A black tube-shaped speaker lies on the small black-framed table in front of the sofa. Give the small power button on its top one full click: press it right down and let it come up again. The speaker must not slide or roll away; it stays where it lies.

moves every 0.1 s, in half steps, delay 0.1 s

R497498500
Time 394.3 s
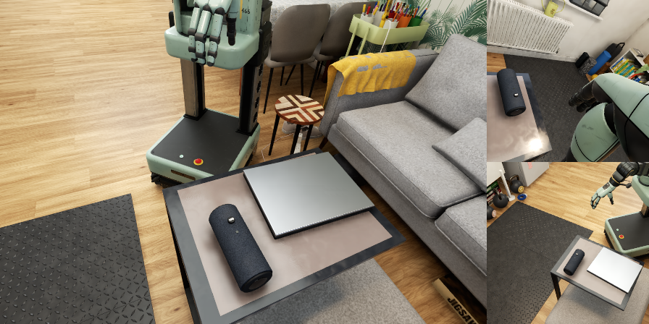C544 R493552387500600500464500407096t515488623i521606624m504606625r487607622e492511436

Rt507504501i500503499m500501500
Rt537527501i501509496m500509499r500504499
Rt558557487i503525486m500522495r499513495
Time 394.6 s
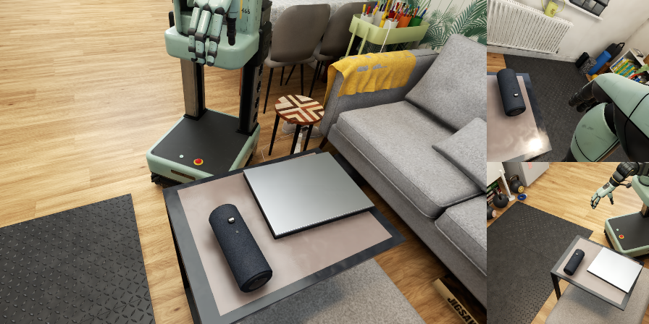C544 R493552387500600500464500407096t520491624i521607624m504607625r487607622e492511436

Rt549581466i505530479m500538483r497528485
Rt509586453i504527478m500535479r496530480
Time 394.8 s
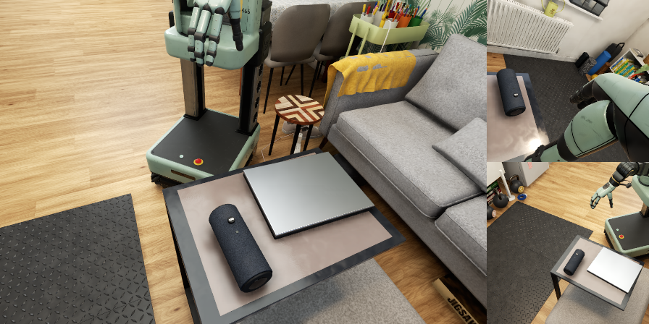C544 R493552387500600500464500407081t566527618i523622616m504623622r487616618e492511436

Rt485560464r496521484
Rt480530482i501505495
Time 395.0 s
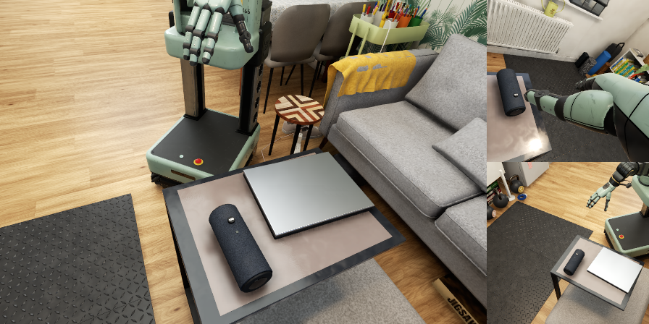C544 R493552387500600500464500407044t575584586i526637604m504648607r484638604e492511436

Ri499500500m501500500r499502498
Rt496494506i493477517m500474518r500489509
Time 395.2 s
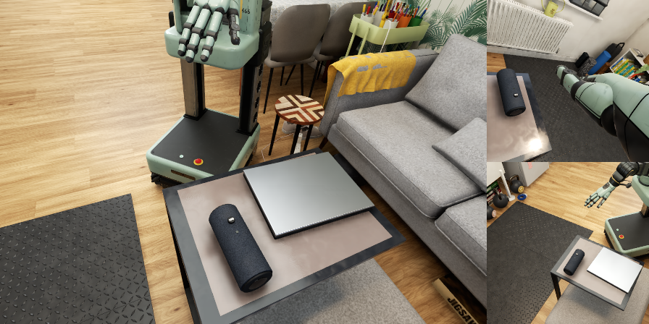C544 R493552387500600500464500407030t561600576i526639603m504652603r482643600e492511436

Rt492479512i490443526m500427519r503449521
Rt483465511i494422518m501401483r506410498
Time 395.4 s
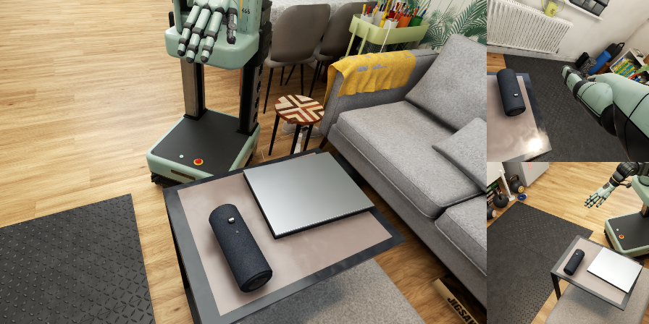C544 R493552387500600500464500407008t556593584i519613621m504619623r483624613e492511436

Rt471457500i498439505m502425453r507416458
Rt474465494i500469497m502468455r504453450
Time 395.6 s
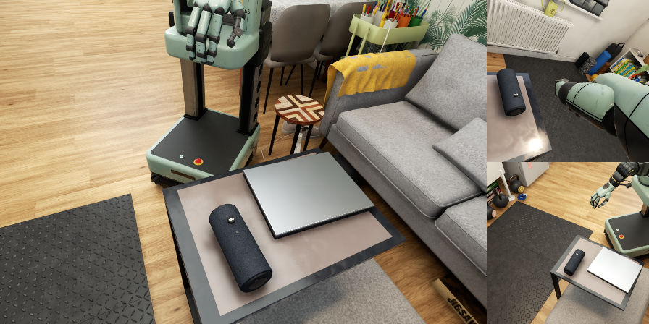C544 R493552387500600500464500407000t546575588i516571629m505558608r487565612e492511436

Rt482478494i500492498
Rt490490496i500498499m500499494
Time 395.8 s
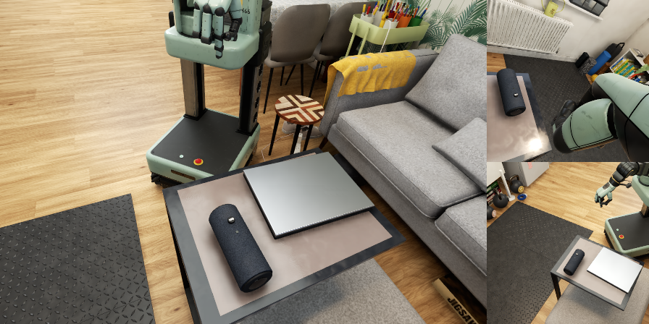C544 R493552387500600500464500407000t528551584i516553626m506544578r490540573e492511436

Rt496496499i501496499m500500498r500501495
R498504488499498498500t498497499i501493498r500501496
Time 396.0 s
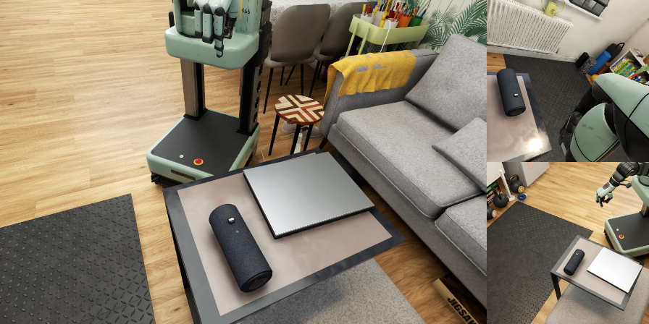C544 R493552387500600500464500407000t522546581i517553626m506544575r490539570e492511436

R502512470497494500500i501496499
R503524443493488501500t499499499i500497499
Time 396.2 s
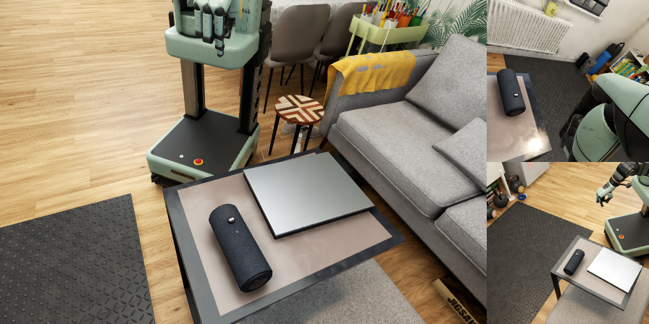C544 R493552386500600500465500406000t522545581i517548624m506544574r490540566e492512435

R504534419488482502500
R503544405486480501500
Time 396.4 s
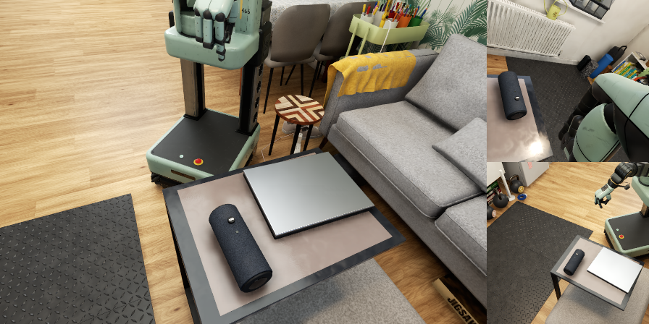C544 R494555379499600497470497405000t521544580i517547624m506544574r490540566e492515430

R503548399484478500500
R503554399484478500500
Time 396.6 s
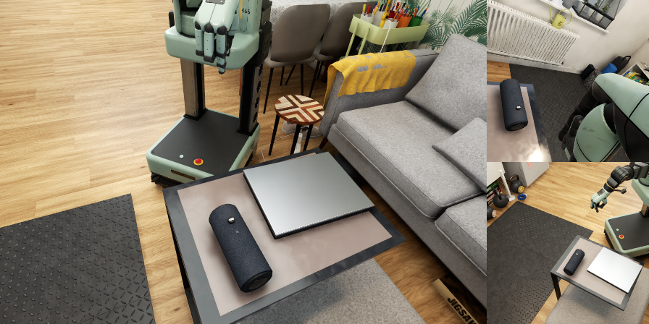C544 R494559372499600493475493403000t521544580i517547624m506544574r490540566e491520424

R504556401484476500500
R503562402483476501500
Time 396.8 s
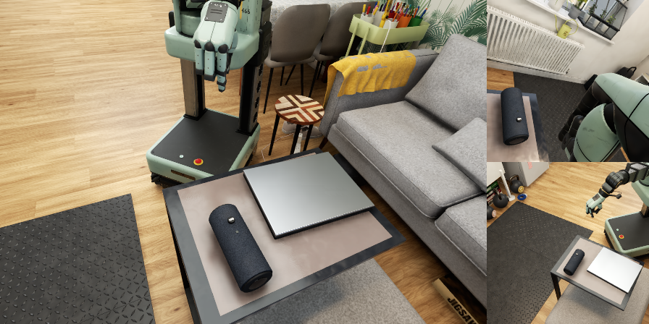C544 R495564362500599489482489402000t521544580i517547624m506544574r490540566e490525417

R504564407483476501500
R503572412484478500500
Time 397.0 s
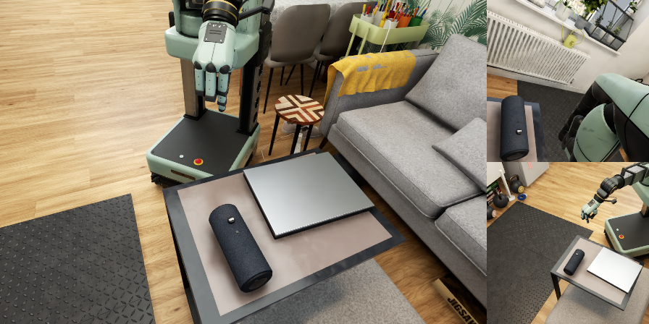C544 R495569353500599484490484402000t521544580i517547624m506544574r490540566e488531411

R501576416484478500500
R502584423484478500500
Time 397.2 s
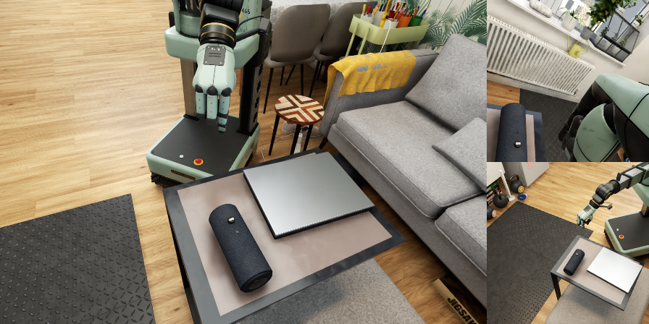C544 R496576345501598480496480402000t521544580i517547624m506544574r490540566e487538405

R501590432483478501500
R500592446486478501500
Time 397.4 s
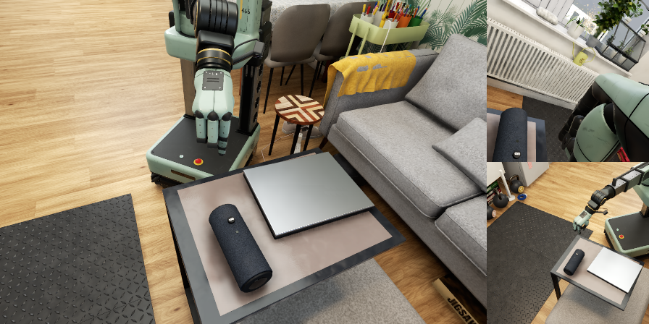C544 R496584338503597476504475403000t521544580i517547624m506544574r490540566e485546401

R498586463487480500500
R499572480490484500500
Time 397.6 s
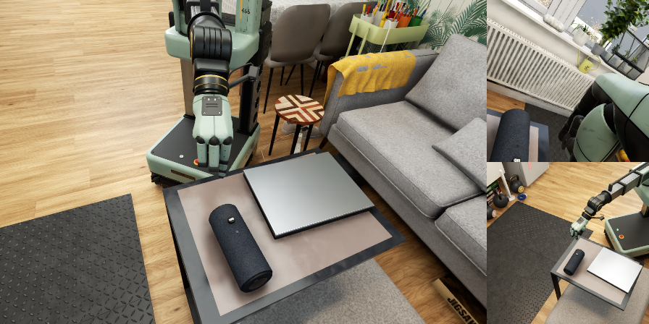C544 R496592333504596472510471405000t521544580i517547624m506544574r490540566e483555398

R498556491492490499500
R497536497494494499500
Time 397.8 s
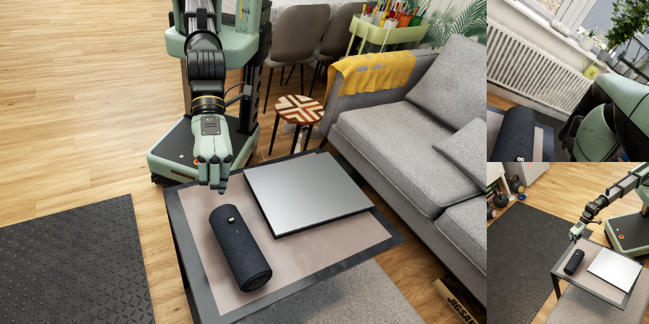C544 R497599331505595469515469406000t521544580i517547624m506544574r490540566e482560397

hold
hold
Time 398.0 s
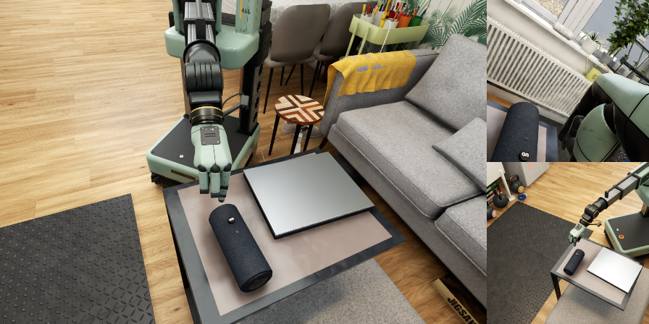C544 R496602331506594468516467407000t521544580i517547624m506544574r490540566e481563397

hold
hold
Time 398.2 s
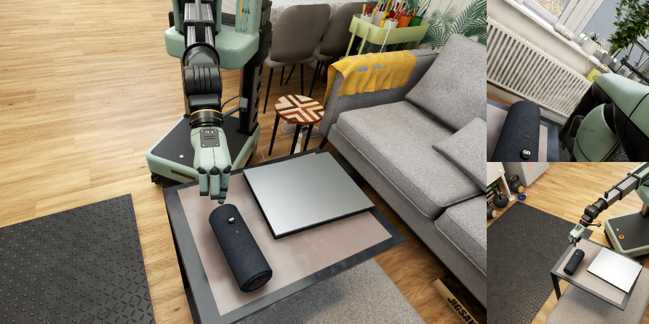C544 R496602331506594467516467407000t521544580i517547624m506544574r490540566e481563397

hold
hold
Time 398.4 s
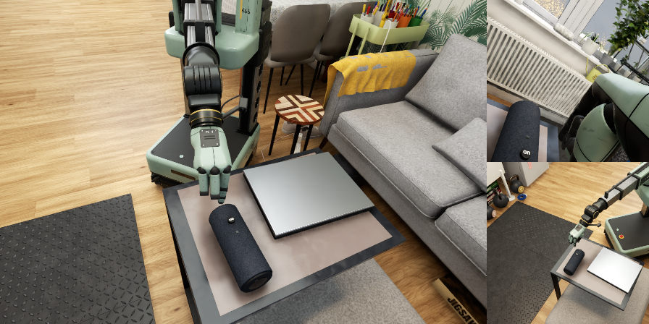C544 R496602331506594467516467407000t521544580i517547624m506544574r490540566e481563397

R497496500
hold
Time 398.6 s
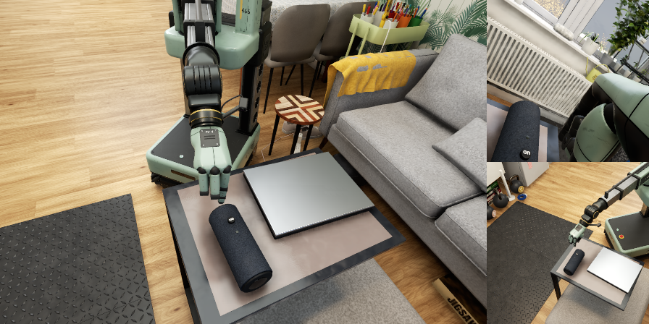C544 R496602331506594467516467407000t521544580i517547624m506544574r490540566e481563397

hold
hold
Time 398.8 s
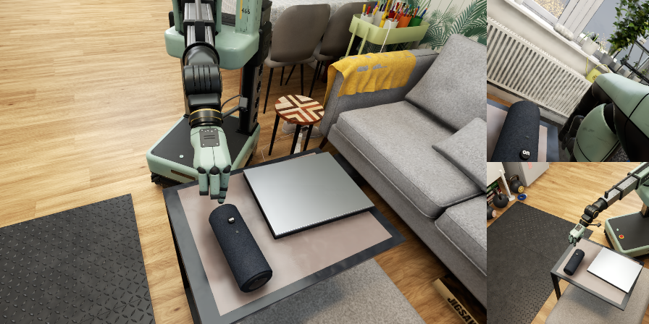C544 R496602331506594467516467407000t521544580i517547624m506544574r490540566e481563397

R508510501
R520522502
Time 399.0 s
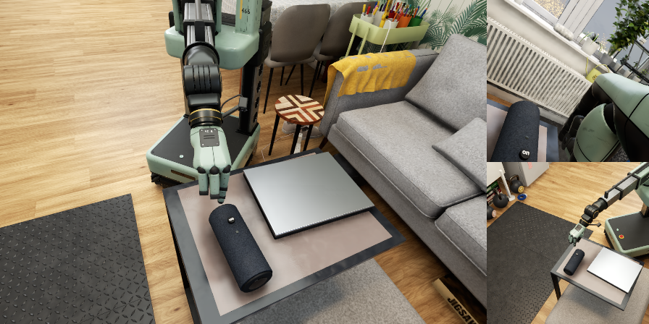C544 R496602331506594467516467407000t521544580i517547624m506544574r490540566e481563397

R527538501
R524546501
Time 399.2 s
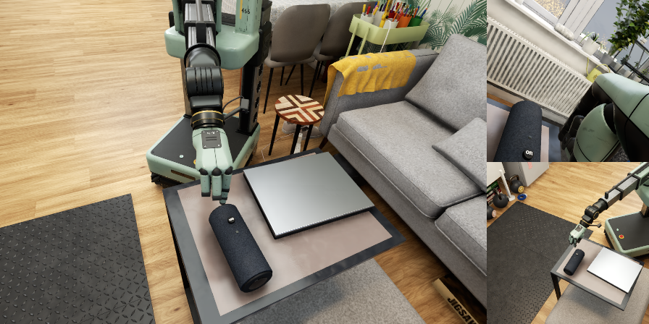C544 R498604331506594467516467407000t521544580i517547624m506544574r490540566e484566397

R516548500
R510540500
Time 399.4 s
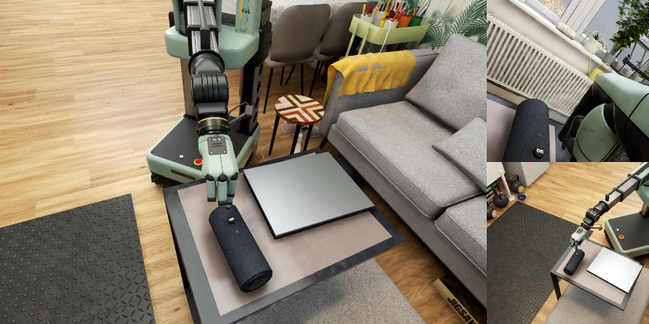C544 R501609331506594467516467407000t521544580i517547624m506544574r490540566e485569397

R503530500
R501520502
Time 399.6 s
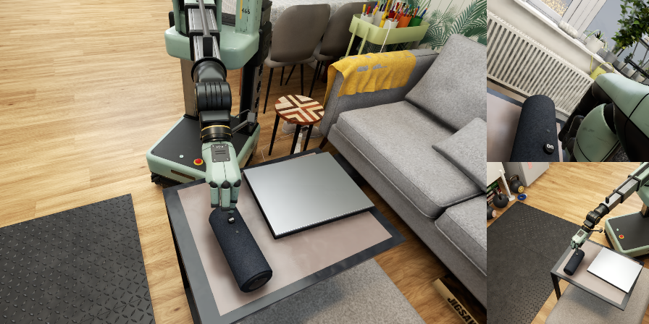C544 R502613331506594467516467407000t521544580i517547624m506544574r490540566e486572397

R498514501
R498512501
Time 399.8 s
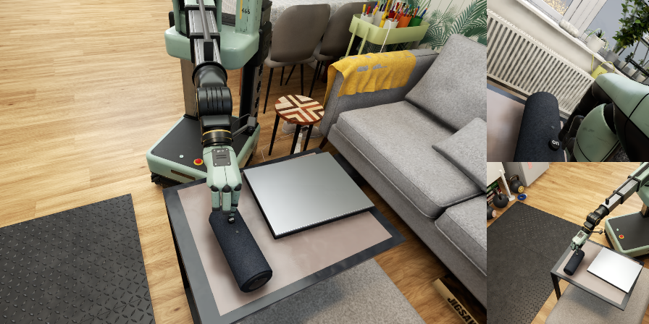C544 R502615331506594467516467407000t521544580i517547624m506544574r490540566e486574397

R499512498
R499510498
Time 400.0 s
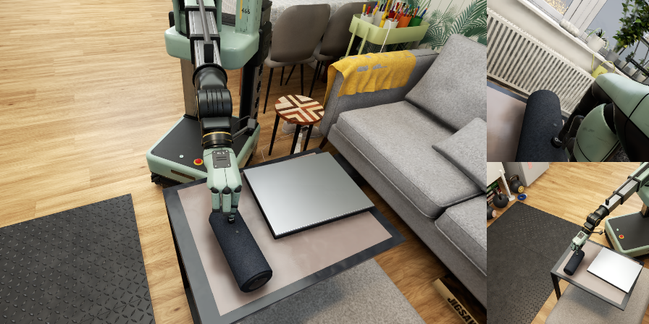C544 R502616331506594467516467407000t521544580i517547624m506544574r490540566e486575397

R499508498
R498508501i500499500
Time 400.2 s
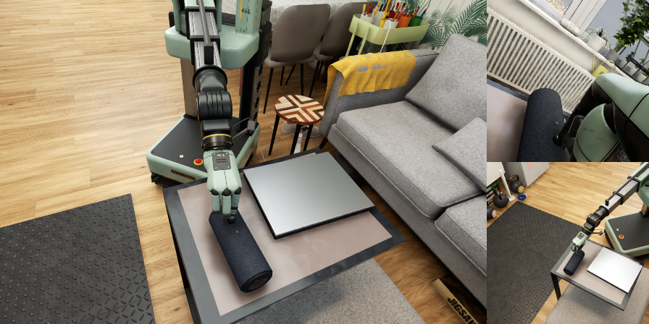C544 R502617331506594467516467407000t521544580i517546624m506544574r490540566e486575397

R498508501
R498510501
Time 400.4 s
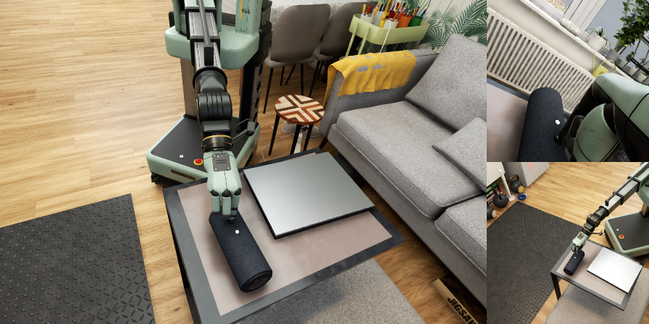C544 R502617331506594467516467407000t521544580i517546624m506544574r490540566e486576397

Ri500502501
R499506498
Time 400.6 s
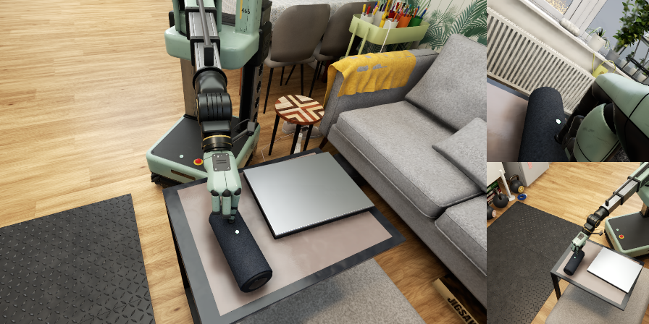C544 R502617331506594467516466407000t521544580i517547624m506544574r490540566e486576397

R499490498
R499468498
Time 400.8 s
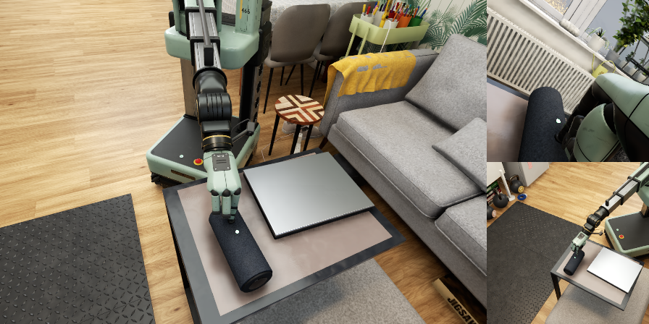C544 R502617331506594467516466407000t521544580i518547624m506544574r490540566e486576397

R498434501i499502501
R496408508
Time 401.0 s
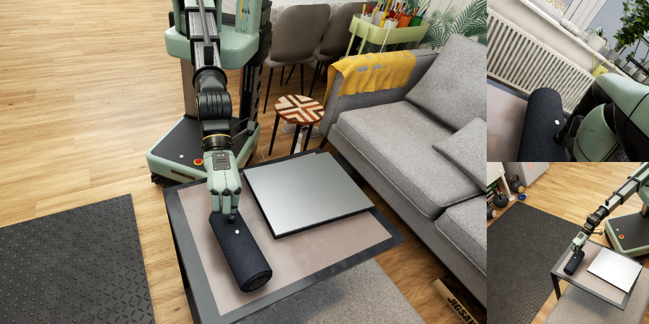C544 R502614331506594467516467407000t521544580i518547624m506544574r490540566e486572397

R495390522i500501500
R492386538i500499500
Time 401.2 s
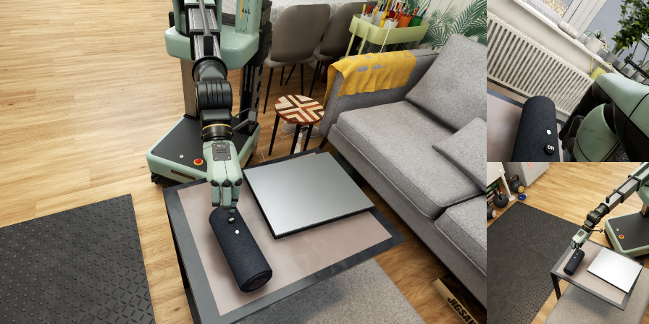C544 R502606332506594467516467407000t521544580i517549625m506544574r490540566e486564399

R489394556
R485410567
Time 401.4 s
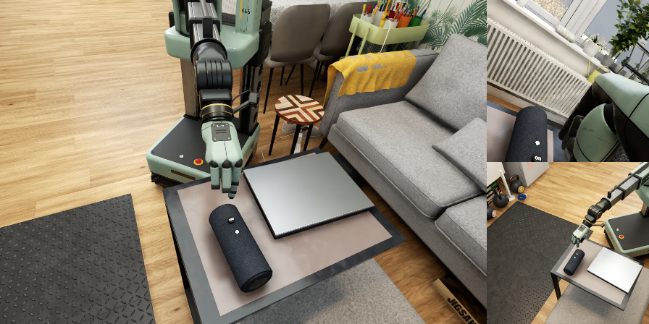C544 R501595336506594467516467407000t521544580i517548625m506544574r490540566e485555403

R484432562
R486454550
